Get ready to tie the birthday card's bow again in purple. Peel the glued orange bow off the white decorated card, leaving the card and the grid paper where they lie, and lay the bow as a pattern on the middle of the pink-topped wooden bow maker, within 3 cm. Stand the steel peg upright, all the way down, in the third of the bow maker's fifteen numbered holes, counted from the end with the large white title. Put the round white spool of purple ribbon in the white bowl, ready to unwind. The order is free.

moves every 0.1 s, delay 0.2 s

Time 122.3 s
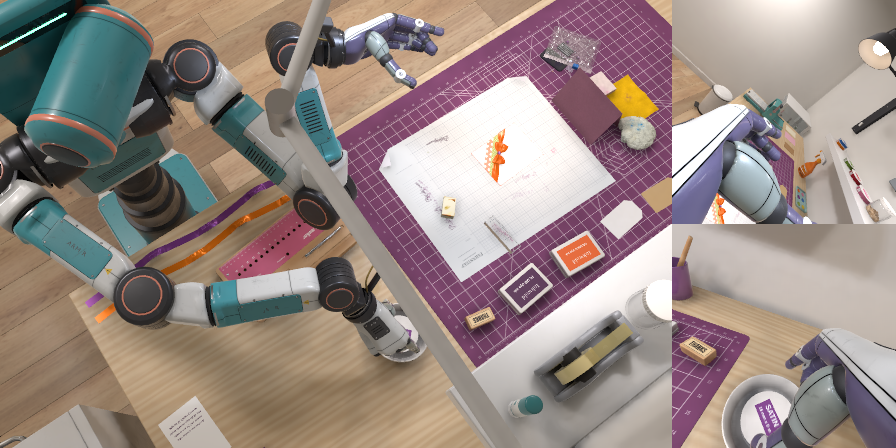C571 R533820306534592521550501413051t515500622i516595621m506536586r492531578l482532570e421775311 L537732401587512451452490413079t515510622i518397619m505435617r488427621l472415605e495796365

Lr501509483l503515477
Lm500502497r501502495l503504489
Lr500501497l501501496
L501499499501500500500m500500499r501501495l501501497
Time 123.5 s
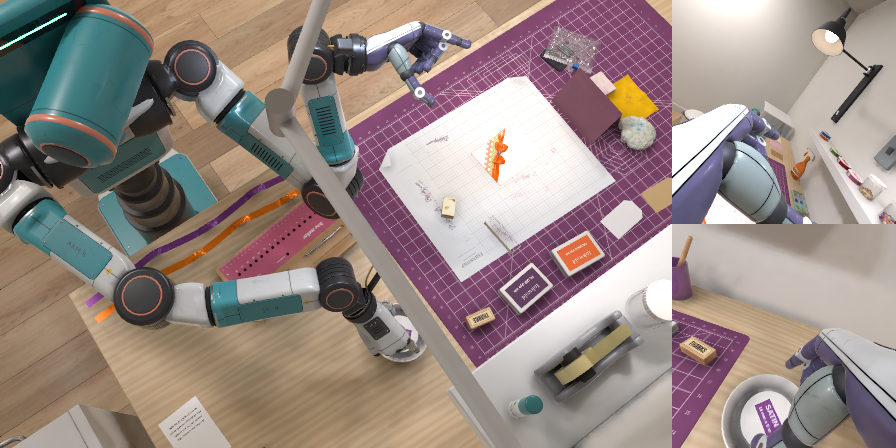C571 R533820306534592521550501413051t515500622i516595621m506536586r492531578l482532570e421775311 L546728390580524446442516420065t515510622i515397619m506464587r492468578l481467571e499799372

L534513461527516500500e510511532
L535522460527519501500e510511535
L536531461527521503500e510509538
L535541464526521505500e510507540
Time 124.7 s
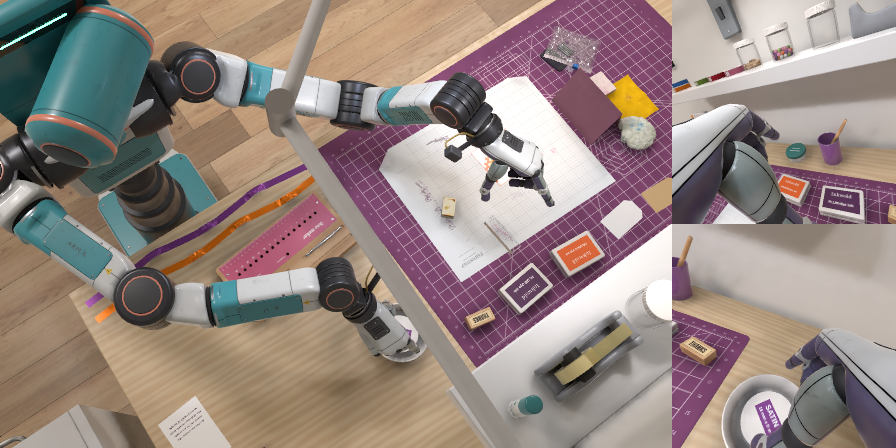C571 R533820306534592521550501413051t515500622i516595621m506536586r492531578l482532570e421775311 L584781357513589456408527527065t515510622i515397619m506464587r492468578l481467571e511805420

L513536533499507514500e499484535
L512528536497504513500e499482531
L512520536496502510500e498481528
L512513537495500508500e498481525
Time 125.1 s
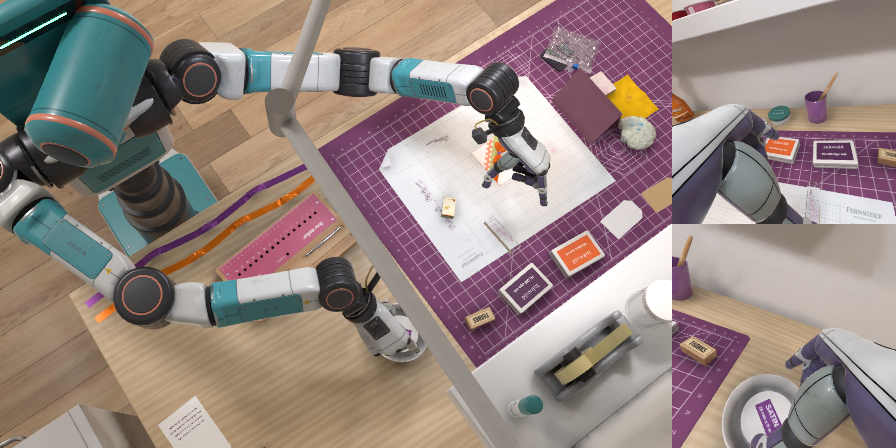C571 R533820306533592521550501413051t515500622i516595621m506536586r492531578l482532570e421775311 L589800370487590458409506541065t515510622i515397619m506464587r492468578l481467571e511799436

L512507536495498507500e498482520
L511503534495496506500e498482518
L510499531495496504500e498483515
L509496527496496502500e498486512
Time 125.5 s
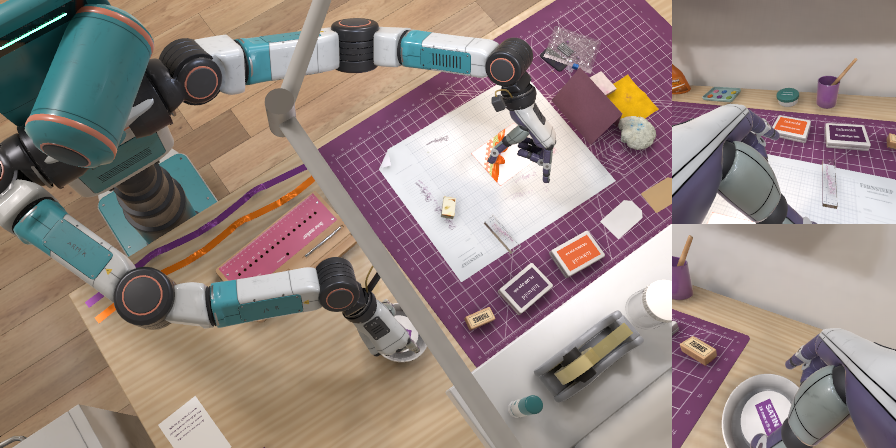C571 R533820306533592521550501413051t515500622i516595621m506536586r492531578l482532570e421775311 L594805385477584451408498540065t515510622i515397619m506464587r492468578l481467571e511791447

L509496522496496501500e499488509
L507496518497497501500e498490507
L504496513498498500500e499493505
L502497507
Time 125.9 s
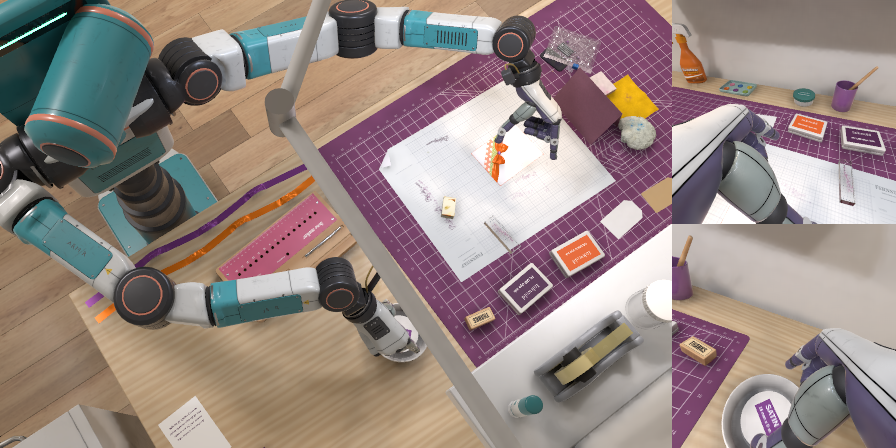C571 R533820306534592521550501413051t515500622i516595621m506536586r492531578l482532570e421775311 L599803397477579443406497534065t515510622i515397619m506464587r492468578l481467571e510783453

L501499503500499500500
hold
hold
hold
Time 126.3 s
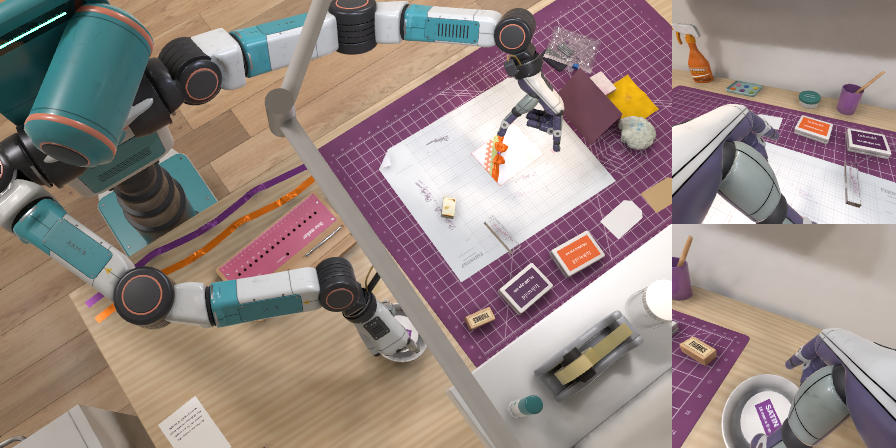C571 R533820306534592521550501413051t515500622i516595621m506536586r492531578l482532570e421775311 L600803399478579443406497533065t515510622i515397619m506464587r492468578l481467571e510782454

hold
hold
L499498500
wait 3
R489497502501499499500t500502500i499497501 L498507505t500496500i500503501
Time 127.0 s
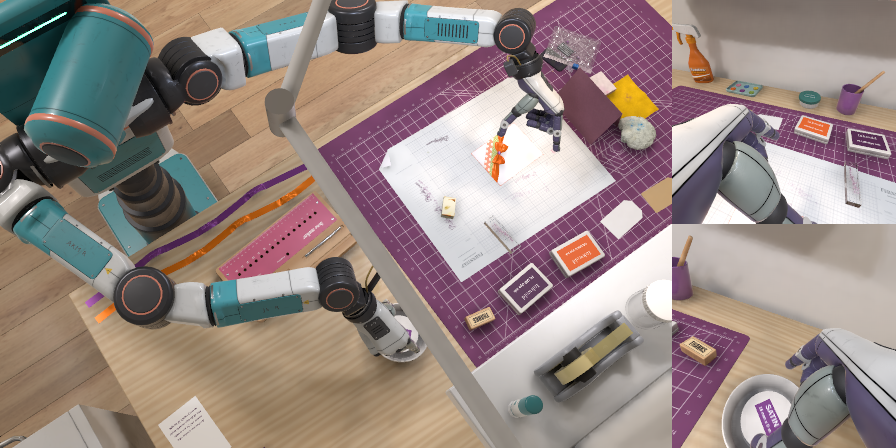C571 R533820306534592521550501413051t515500622i516595621m506536586r492531578l482532570e421775311 L599802399478579443406497533065t515510622i515397619m506464587r492468578l481467571e510782454

R476495505502497498500t500505499i499494499 L496516511t500493500i500506502
R463492508504496497500t500508493i499491492e465498461 L494525517t500490500i500509503
R455490511505495496500t500511487i500490487e459498459 L494531521t500489500i500510503
R450489512505494496500t501510487i502490485e454501461 L493536524t500490496i500510497
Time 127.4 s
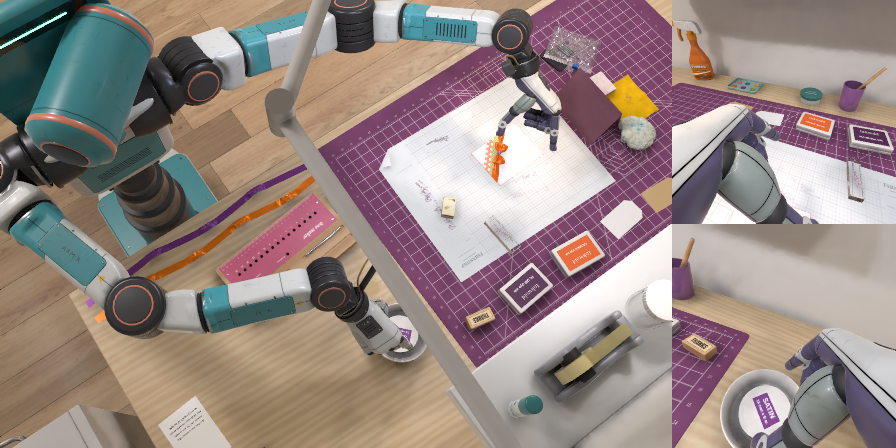C571 R528819307535591522551502414047t515502622i515592622m506536586r492532578l482532570e416775305 L599806401478579443406497533060t515506622i515399619m506464587r492468578l481467571e509784456

R448489512506493496500t501510490i502490490e452503466 L492536525t500489489i500510491
R448490512506493496500t501509493i502490495e454503472 L493535524t500490487i500510485
R449489513506494496500t501510496i501490499 L494531521t501491489i501510487
R449490513506494497500t501510497i501490499 L495524516t501491493i501510492
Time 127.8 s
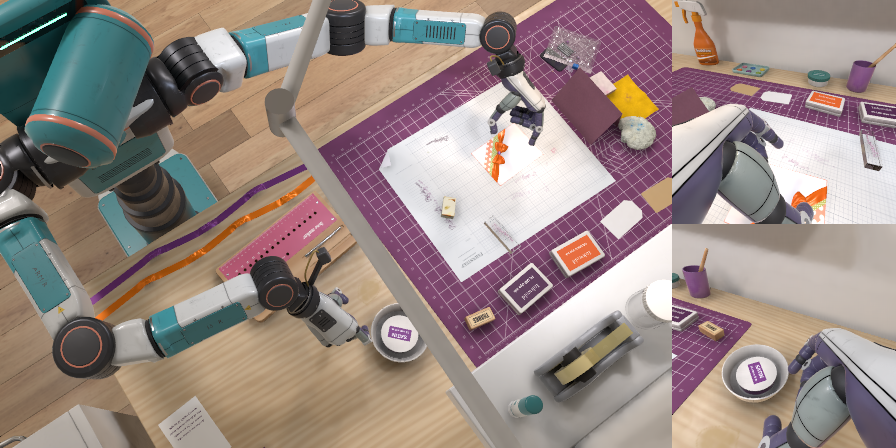C571 R505814313539586533559504420025t516517607i516577606m506536586r492532578l482532570e391775286 L596823412478579442406497533036t515490615i515415616m506464587r492468578l481467571e503795460

R449490512506493497500t501511499i501490499 L497515511t502491495i502510497
R451490512505493496500t501509499i501495499e453502486 L498507506t501490497i501509499
R455491511505494496500t500503500i500499500e457500490 Lt501490498
R465492509504496498500t500497499i500498499m500499499r500499498l501500499 Lt501491499i501506499
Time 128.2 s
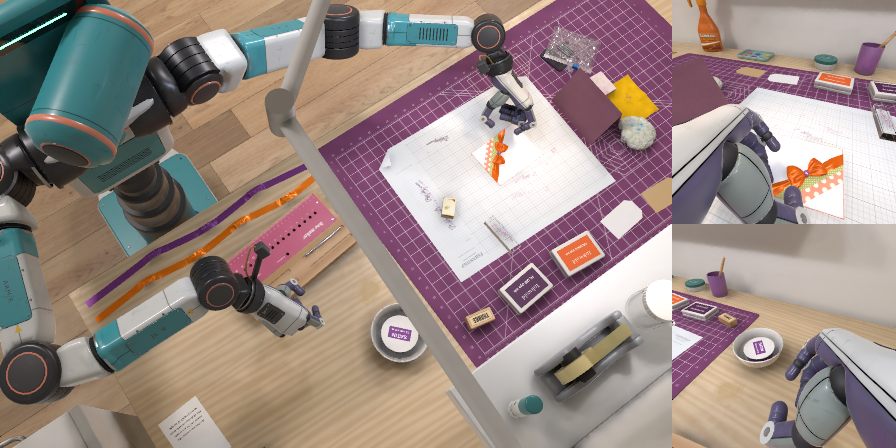C571 R485809319541581542566506425009t517527604i518566605m506536586r492532578l482532570e376777280 L594832419478579442406497533021t517481606i517425606m506464587r492468578l481467571e501798461

R476494506503497499500t500495500i500499500m500500501r499500500l500500501 Lt500498499i501505499
R488498504502498499500t500499500i500498500l500500501
Rt500503500 Lt500501500
Rt500504500 Lt500498500
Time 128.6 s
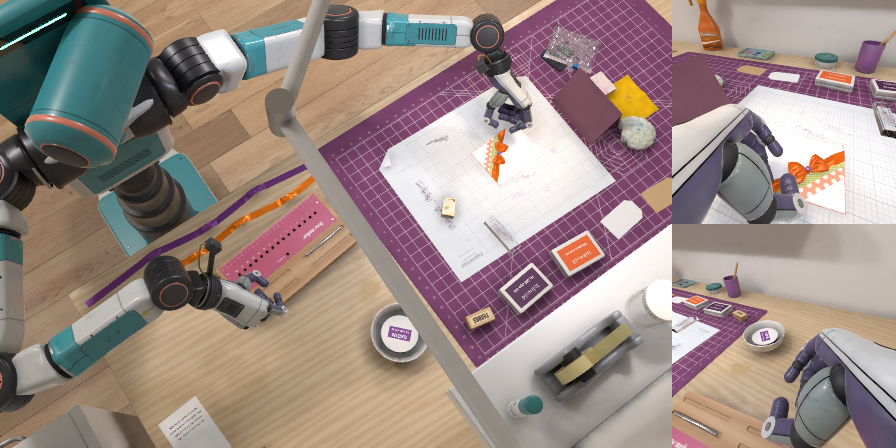C571 R470806323542577548570506429006t517529603i518564604m506536586r492531578l482532570e361778277 L594833419478579443406497533007t518471604i518433605m506464587r492468578l481467571e501799461

Rt500501500i500498500r500500499l501500500 Lt500498500
R500499500t501503499i501495498m500499498r501499497l501500498 Lt500497498i500505498m500501499r500501498l501500499
Rt500502500i500500499m501500500r500500499l501500500 Lt500499500i500501500m500500501r500501500l501500500
R500499500i500501500 Lt500498499i500502499m500500499r500501499
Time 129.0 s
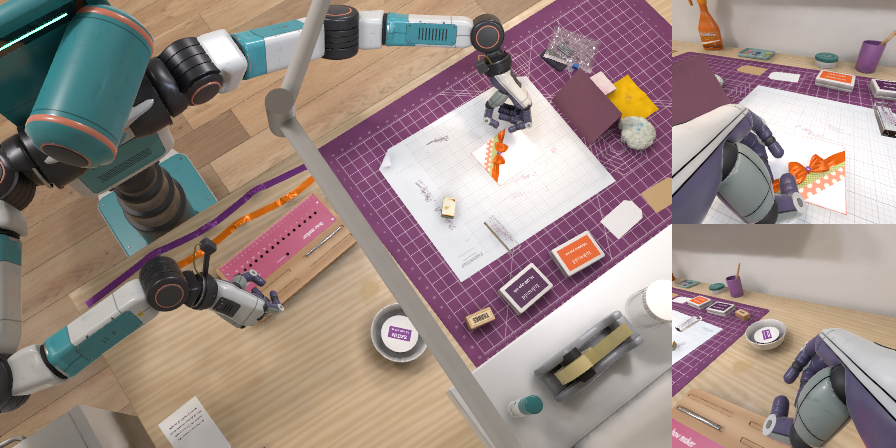C571 R469806323542576549571507430003t517531604i518563605m506536587r491532579l481532571e360778277 L594833419478579443406497533006t517470604i518435605m506464587r492468578l481467571e501799461

Rm500501501 Lt500500501i500498501m500500501r499500500l500500501
hold
R499499500
hold
R500499500
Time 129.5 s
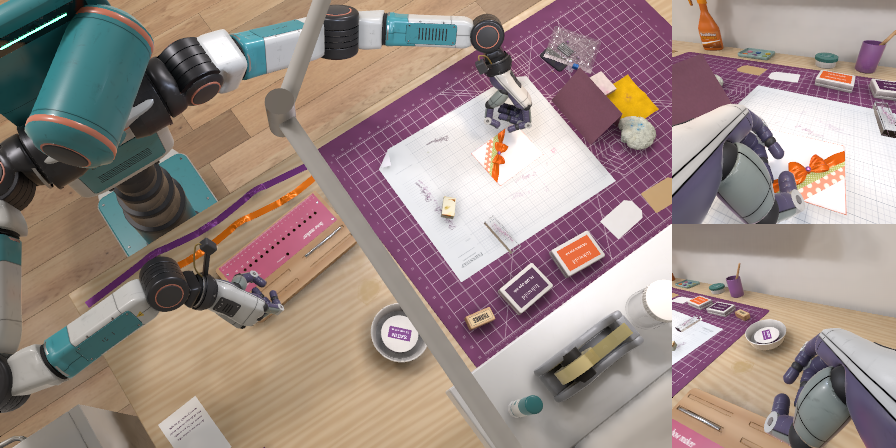C571 R469806323542576549571507430001t517533604i518562604m506536587r491532578l482532570e360778277 L594833419478579443406497533004t517469604i518436605m506464587r491469578l481468570e501799461

L500501497502500500500
L499504491505500499500
L499507485509500497500
L499510480512500496500
L499511480512500496500
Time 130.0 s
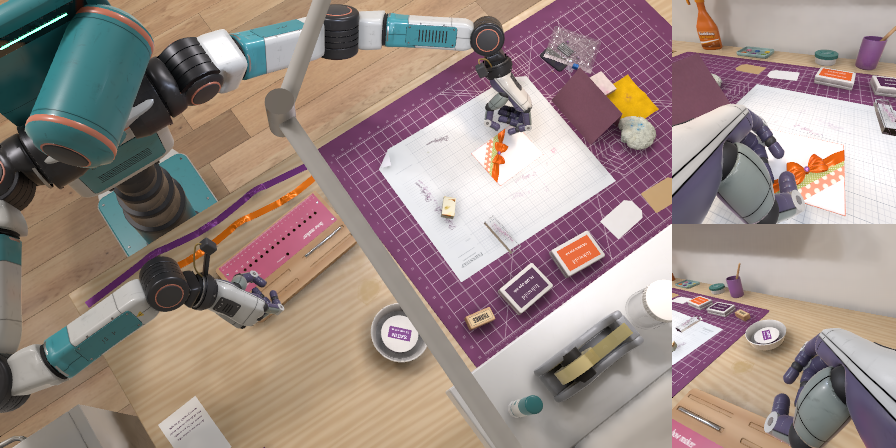C571 R469806323542576549571507430001t517533604i518562604m506536587r491532578l482532570e360778277 L594834417478581445406497533004t517469604i518436605m506464587r491469578l481468570e501799461

L499511484510500497500e501494501
L499512490506500498500
L499512496
L499510499501500499500
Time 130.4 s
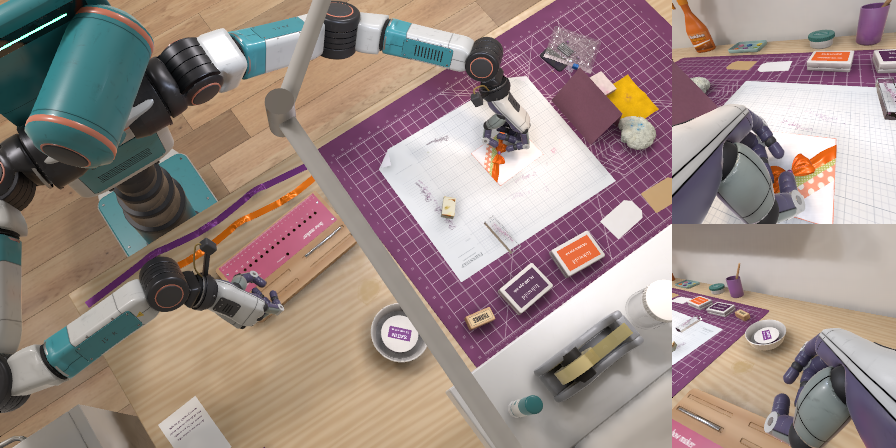C571 R469806323542576549571507430001t517533604i518562604m506536587r491532578l482532570e360778277 L594839410483590460405496532004t517469604i518436605m506464587r491469578l481468570e501797462

hold
L500500500500500500500
hold
hold
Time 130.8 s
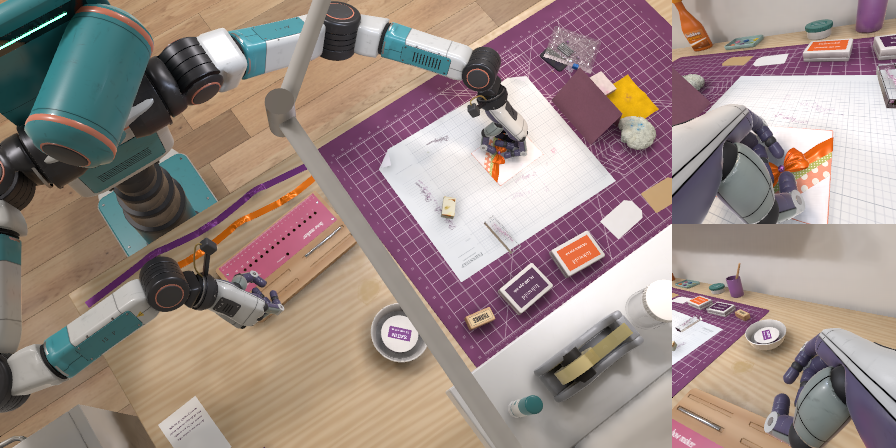C571 R469806323542576549571507430001t517533604i518562604m506536587r491532578l482532570e360778277 L593843408484591463405497532004t517469604i518436605m506464587r491469578l481468570e501798461

L499500501
hold
L500501500
L500501500
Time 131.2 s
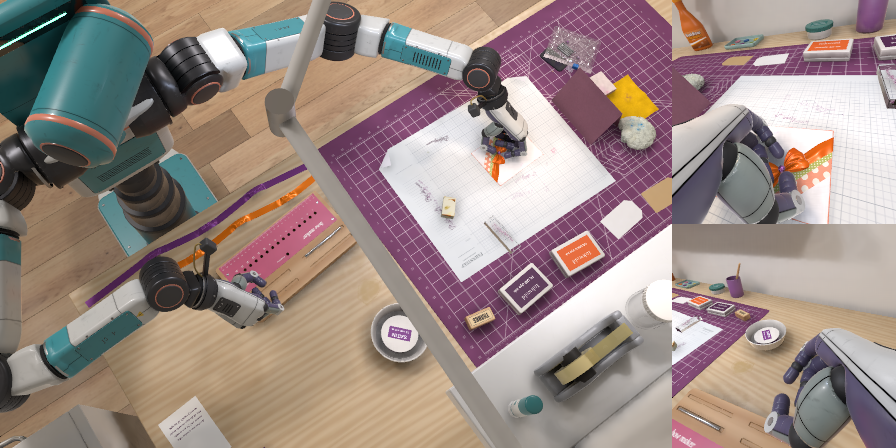C571 R469806323542576549571507430001t517533604i518562604m506536587r491532578l482532570e360778277 L593843409484591462405497532004t517469604i518436605m506464587r491469578l481468570e501798461

L500501500
L500502500
hold
Li499499501
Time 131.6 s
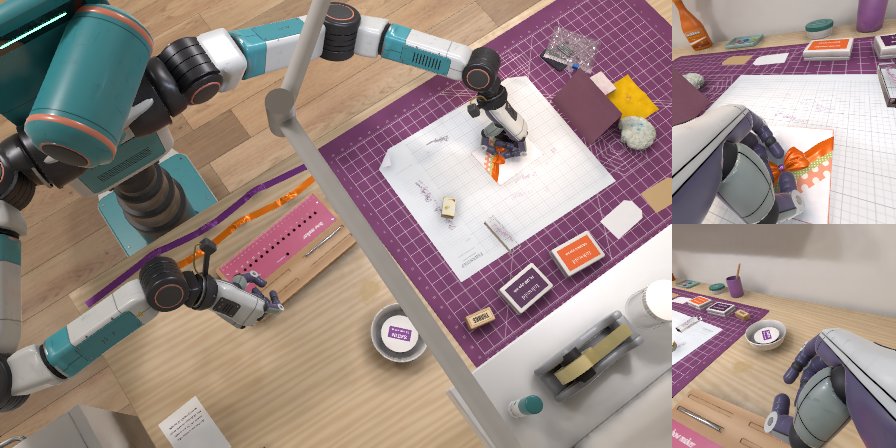C571 R469806323542576549571507430001t517533604i518562604m506536587r491532578l482532570e360778277 L594844409484591462405497532004t517469604i519436604m506464587r491469578l481468570e501799461

Lt500497500i500503500
L499502500t500495500i500504500
hold
Li501504500
Lt500502500i501504499
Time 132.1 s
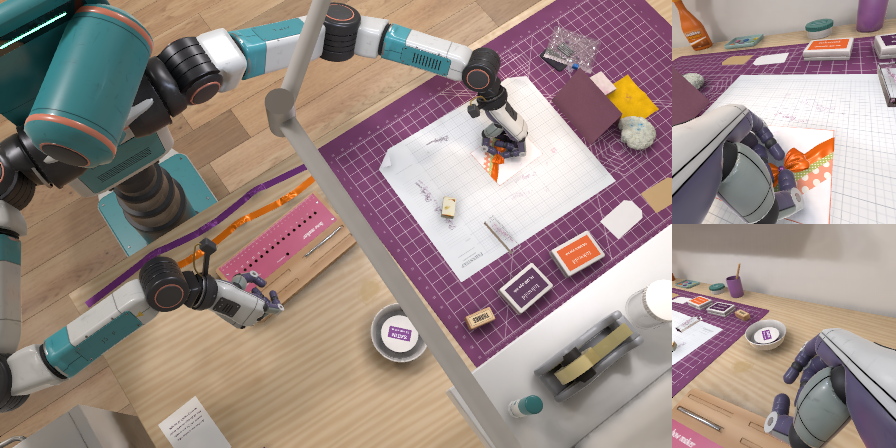C571 R469806323542576549571507430001t517533604i518562604m506536587r491532578l482532570e360778277 L594844409484591462405497532000t518466604i519440604m506464587r491469578l481468570e501799461

Li501504499
Li501505499
hold
Lt500499500i500501500m500499500
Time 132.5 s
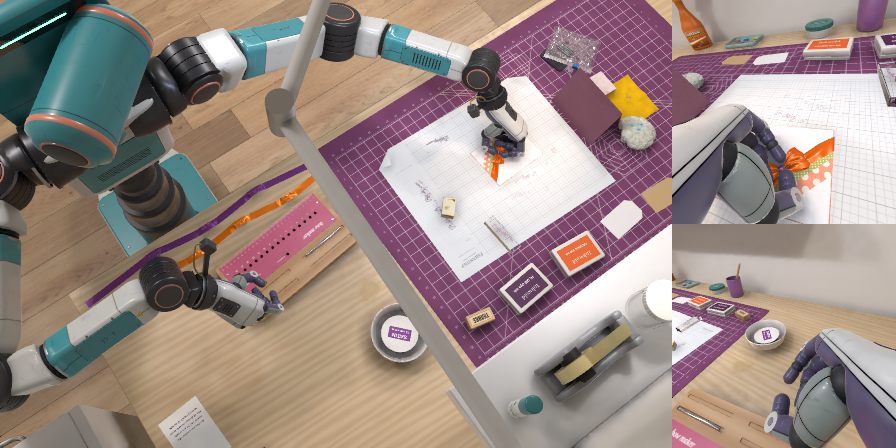C571 R469806323542576549571507430001t517533604i518562604m506536587r491532578l482532570e360778277 L594844408484591462405497532000t518467604i520443604m506464586r491469578l481468570e501799461

Lt500496499i500502498m500500498r501501497l501500499
Lt500495498i500503497m500502496r501501496l502501496
L500502500t500495498i501504497m500502496
Lm500502496r500501496l502501496
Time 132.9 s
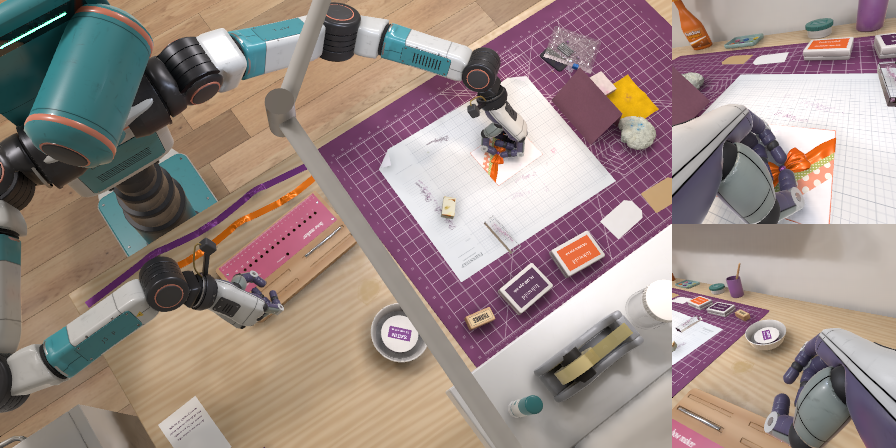C571 R469806323542576549571507430001t517533604i518562604m506536587r491532578l482532570e360778277 L593844409484591462405497532000t518466604i520444603m506464585r491469577l482468570e501799461

Lm500502496r500501496l501501496
Li500504498m500501496r500501496l501501496
Lm500501496r500501496l501500497
Lm500501496r500501496l501500497
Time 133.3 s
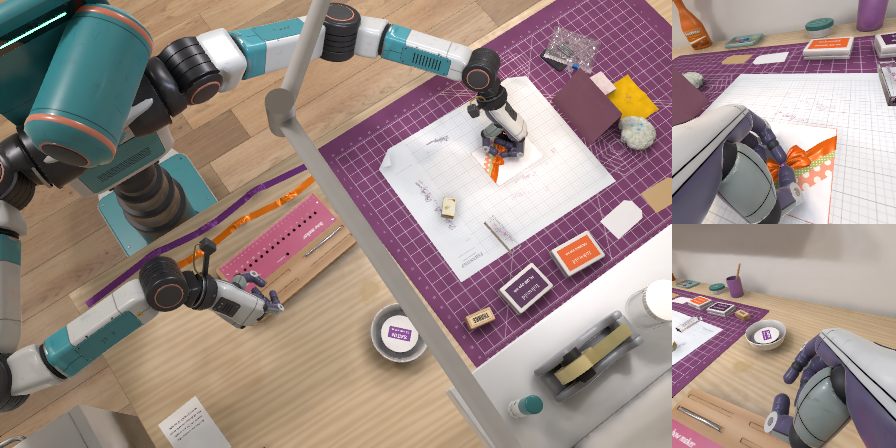C571 R469806323542576549571506430001t517533604i518562604m506536587r491532578l482532570e360778277 L594844409484591462405497532000t519464603i520444603m506467580r492470573l483469564e501799461

L500501500498500501500
L500502501493500502500m500500497r500500496l500500498
L500502501490500503500
L499502501490500503500
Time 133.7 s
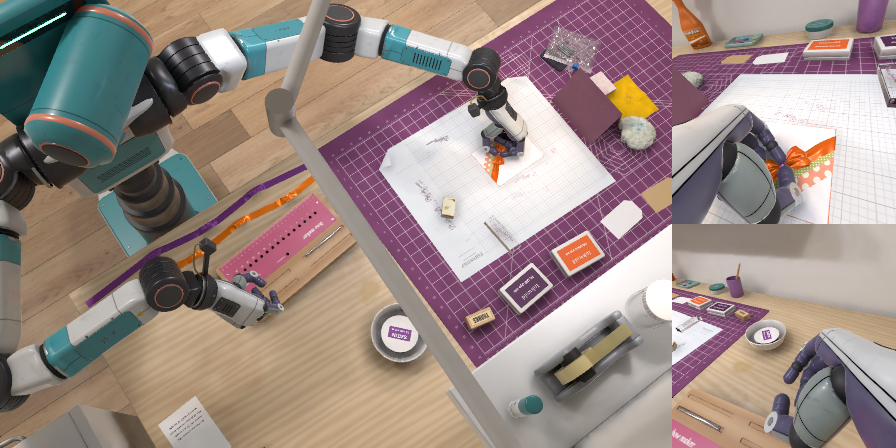C571 R469806323542576549571507430001t517533604i518562604m506536587r491532578l482532570e360778277 L594844408483589458405497532000t519463603i519444603m507468576r492471569l483470560e501800460

L499501501491500503500t499498499i501505498m500500498r500500497
L500500500493500503500
L500500500495500502500
L499500500495500502500t500497498
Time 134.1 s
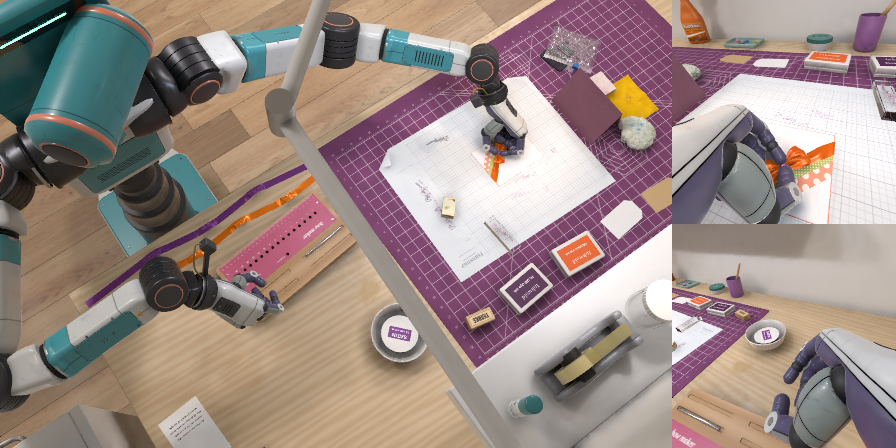C571 R469806323542576549571507430001t517533604i518562604m506536587r491532578l482532570e360778277 L594844408479583448406497533000t519463604i519445603m507468574r492471567l483470559e501802458

L499499501495500502500
L499499501494500502500
L500499500493500502500
L500499501493500503500
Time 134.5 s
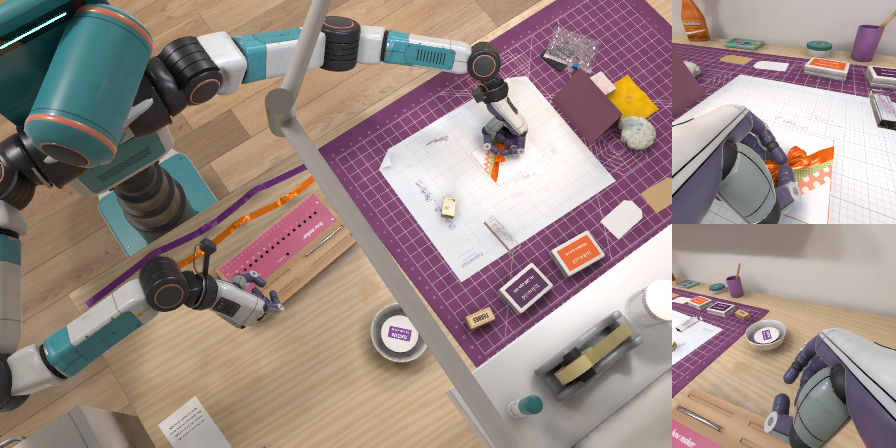C571 R469806323542576549571507430001t517533604i518562604m506536587r491532578l482532570e360778277 L594843408477579443406497533000t519462604i520445603m507468573r492471566l483470558e501803457

L500498501493500503500
L499498501492500503500
L499497501494500502500
L499494501
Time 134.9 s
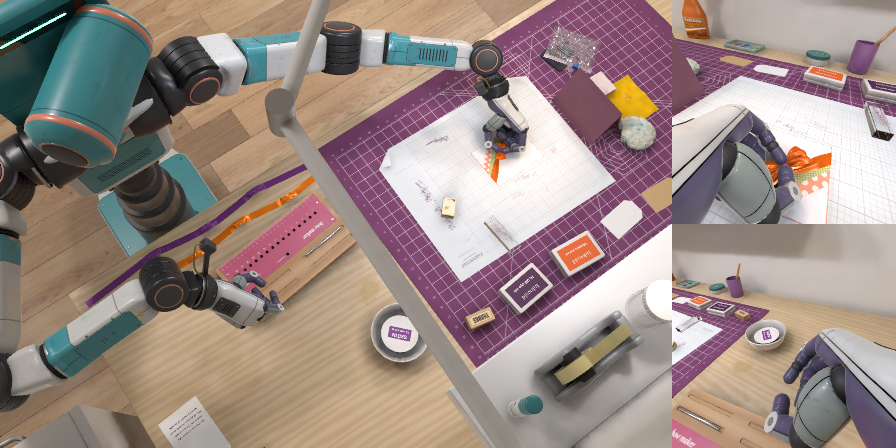C571 R469806323542576549571507430001t517533604i518562604m506536587r491532578l482532570e360778277 L594841408475572435406497533000t519462604i520445603m507468573r493471566l483470558e502804454

L500490500
L500487500499500500500
L499490500t499499499m500500501r499499499l501499502
L499495500i500503498m500499503r499499501l501499503
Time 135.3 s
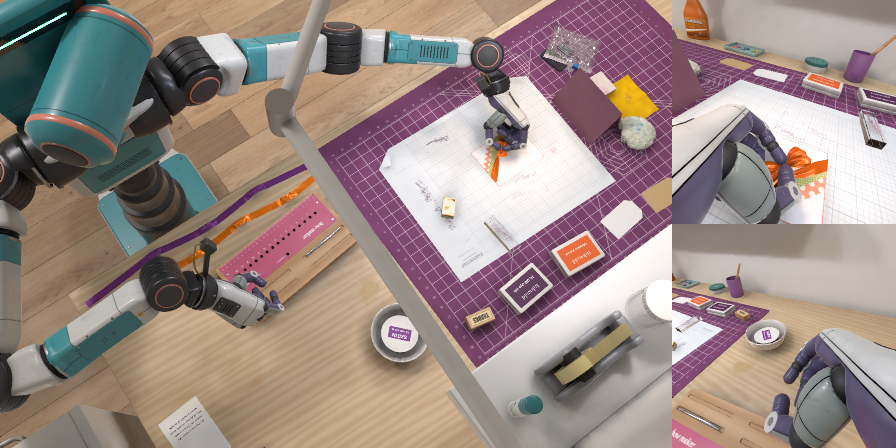C571 R469806323542576549571507430001t517533604i518562604m506536587r491532578l482532570e360778277 L594837409474569433406497534000t519462604i520445603m507468573r492471566l483470559e503803455

Lm500499504r499499502l500499504
hold
L500499500r500500501
L496496498500501500500
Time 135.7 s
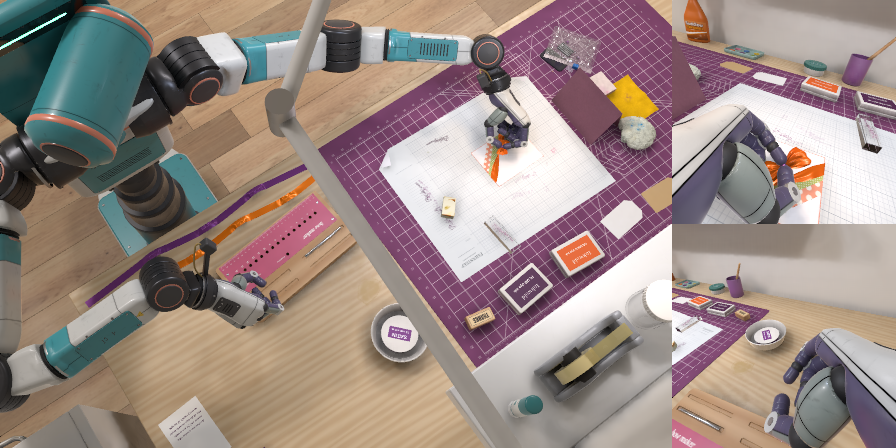C571 R469806323542576549571507430001t517533604i518562604m506536587r491532578l482532570e360778277 L593836409474569432406497534000t518462604i519446603m507467576r492470569l483469561e502803455

L488490494500504500500
L477484489500507500500
L469478484501509500500
L463476481501511500500
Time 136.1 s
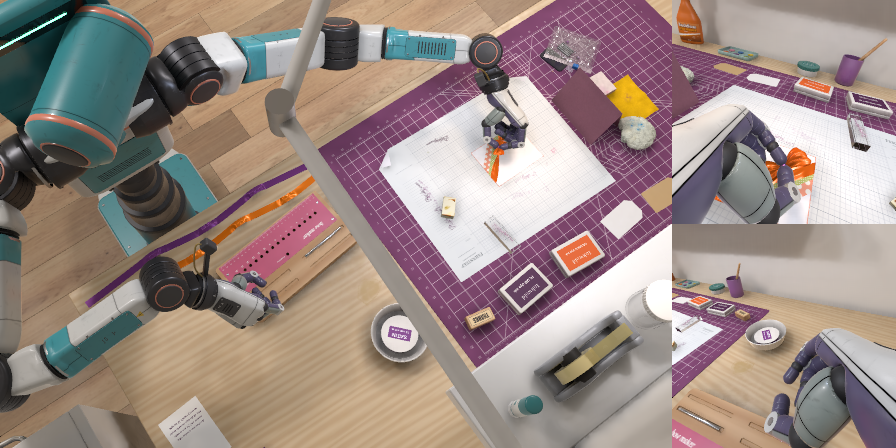C571 R469806323542576549571507430001t517533604i518562604m506536587r491532578l482532570e360778277 L590833407471569433407497537000t518462604i519446603m507467577r492470570l483469562e501803457

L460476479501513499500m500500501l501500501e488502515
L458480478501514499500t500498498i501504498r500500499e489502512
L456485477500514500500m500500499r500500498l501500500e491505508
L455490476500515500500t500497498i501505497m500500497r500500496l501500499e492506505
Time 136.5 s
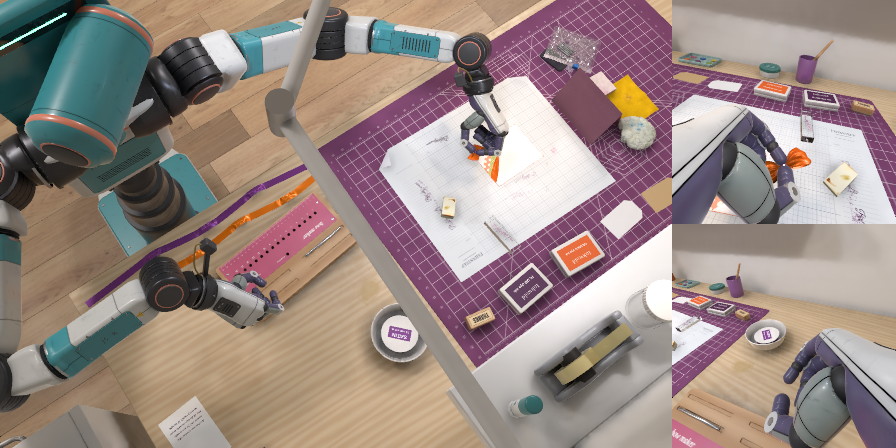C571 R469806323542576549571507430001t517533604i518562604m506536587r491532578l482532570e360778277 L573823399462571441415498552000t518462604i519446603m507467577r492470570l483469562e496805464

L455493476500516500500l501500498
L455495476500516500500m500500497r500500496
L454498476501516499500l501500499
L454499475501516499500
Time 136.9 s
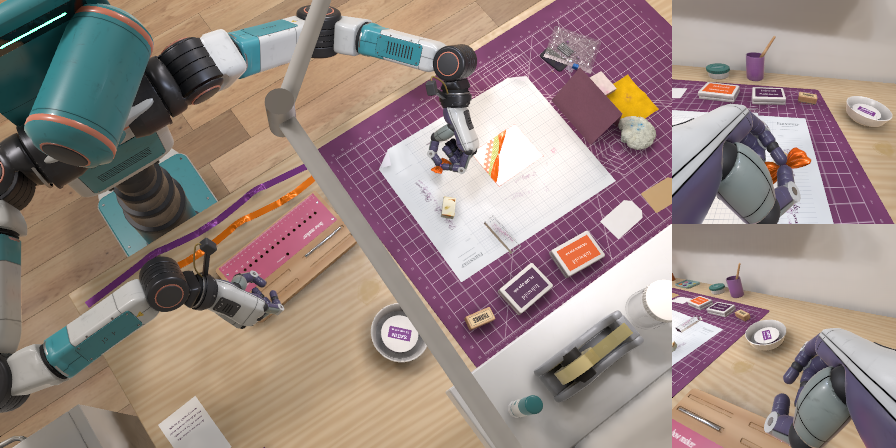C571 R469806323542576549571507430001t517533604i518562604m506536587r491532578l482532570e360778277 L553819389450572451429498570000t518462604i520446603m507467575r492470568l483469560e492807467

L454500475500515500500
L454500475500515500500e500501500
L454500476501515499500
L454501476501515497500
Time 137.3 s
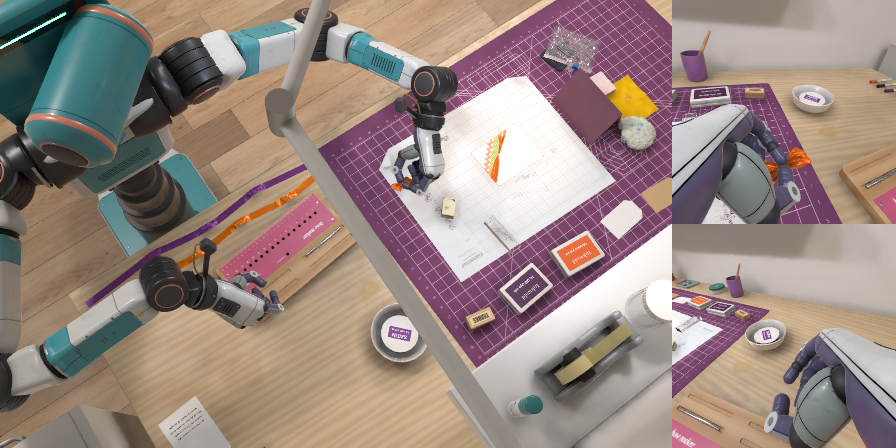C571 R469806323542576549571507430001t517533604i518562604m506536587r491532578l482532570e360778277 L532819379441573465446498584000t518462604i520446603m507467573r492470566l483469559e490810467

L454503475501515496500
L454505475501514495500
L454506476501513494500
L454507476501512492500
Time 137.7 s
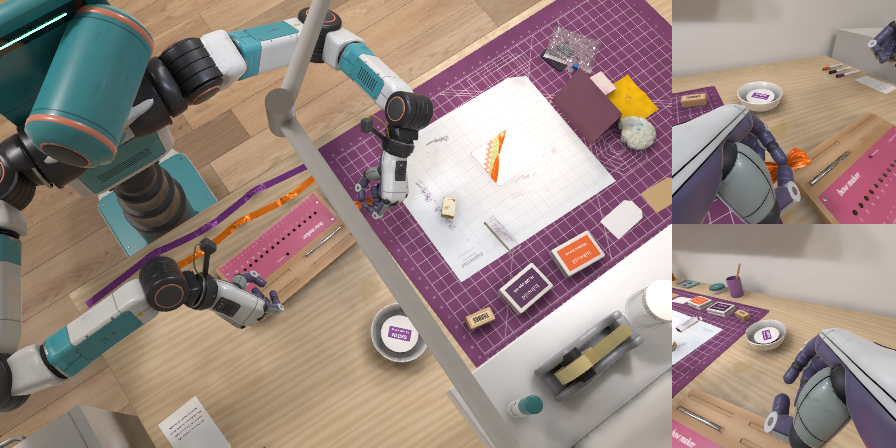C571 R469806323542576549571507430001t517533604i518562604m506536587r491532578l482532570e360778277 L509821368439577482469498595000t518462604i520446603m507467573r492470566l483469559e491809466

L454509476502512490500
L455511476502511489500
L455512477502510489500
L461511480501509490500
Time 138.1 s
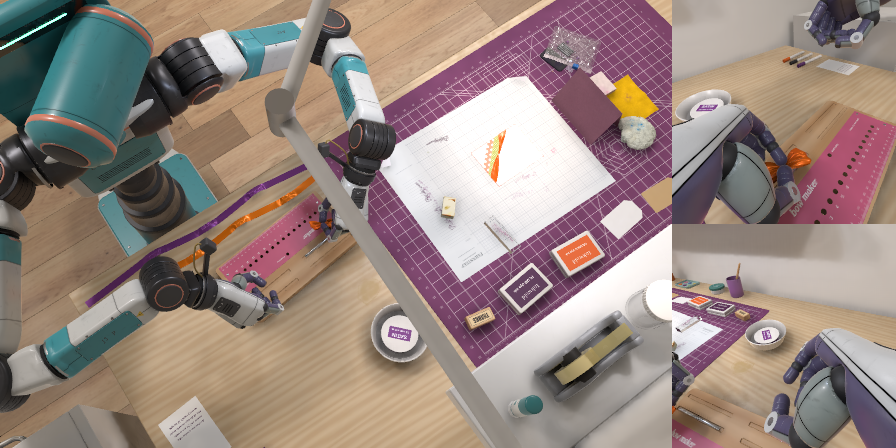C571 R469806323542576549571507430001t517533604i518562604m506536587r491532578l482532570e360778277 L491825359447585494485498599000t518462604i520446603m507467573r492470566l483469559e495807464

L471511484500507492500
L481513489500504495500
L489516494500502497500
L495517498
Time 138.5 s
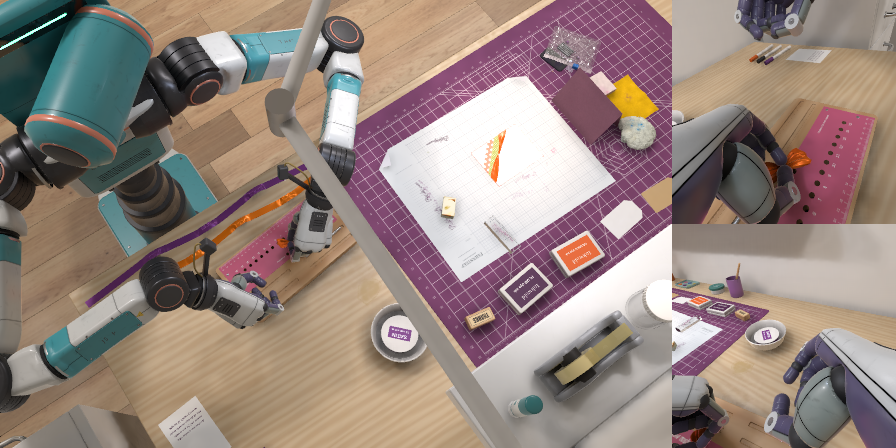C571 R469806323542576549571507430001t517533604i518562604m506536587r491532578l482532570e360778277 L476831352459591502497497600000t518462604i520446603m507467573r492470566l483469559e501804456

L498517500
L500512500500500500500
L500505500t501497498i501503499r499500498
hold
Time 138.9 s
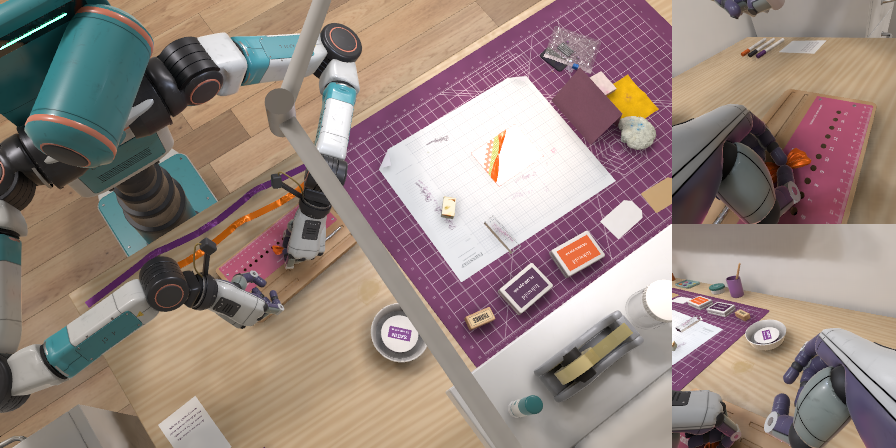C571 R469806323542576549571507430001t517533604i518562604m506536587r491532578l482532570e360778277 L474838351460592503499497600000t518462604i520446603m507467573r492470566l483469559e500808454

hold
hold
Lt500498499i500502499r500500499
Lt499500500i499500500r501500500l501500500
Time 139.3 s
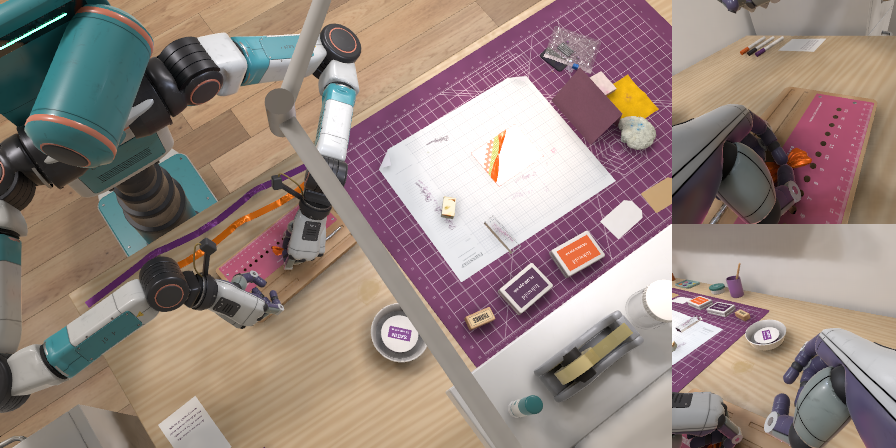C571 R469806323542576549571507430001t517533604i518562604m506536587r491532578l482532570e360778277 L474839351460592503499497600000t519462604i520446603m507467573r492470566l483469559e500809454

Lt500501500i500499500r501500500l501500500
Lt500501500r499500500l500500501
Lt500502500i500499500r499500500l499500500
Lt500502500i500499500l499500500
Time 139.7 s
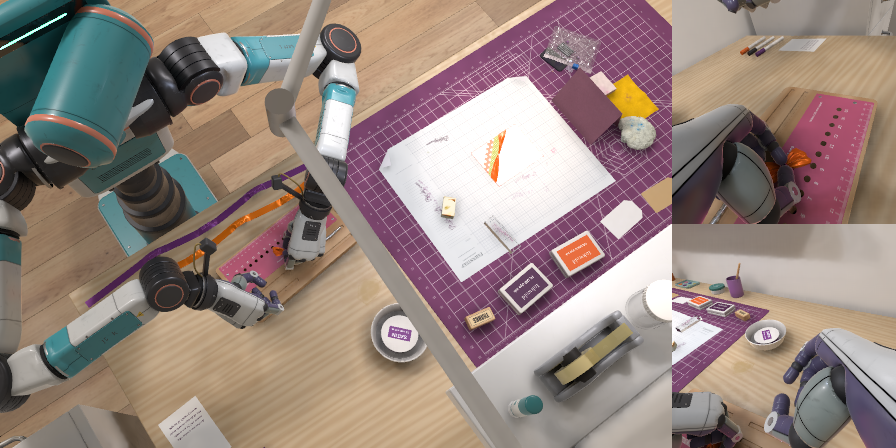C571 R469806323542576549571507430001t517533604i518562604m506536587r491532578l482532570e360778277 L474839351461592503499497600000t518463604i520445604m507467573r493470566l483469559e500809454

Lt500505501i499495501m500500501l500500501
Lt500507500i499490502m500499507r500500503l500499504
Lt499508500i498489502m500498510l500499508
Lt499504499i498491501m500498510r500500503l500499505
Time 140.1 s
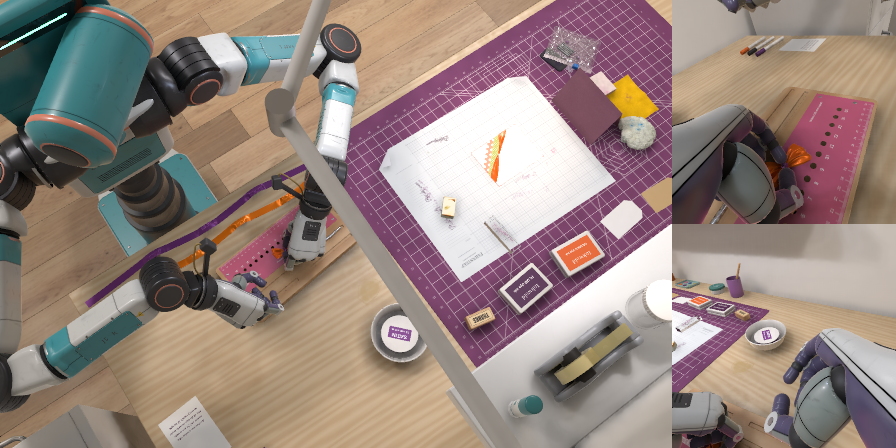C571 R469806323542576549571507430001t517533604i518562604m506536587r491532578l482532570e360778277 L474839351461592503499497600000t518466605i520442604m507467574r492471567l482469559e500809454

Lt499501500m499498507r499499503l500499503
Lt500499500i499497500r499499503l500499502
L500500500501501498500r499499503l500499503
L500499500503501495500r500499503
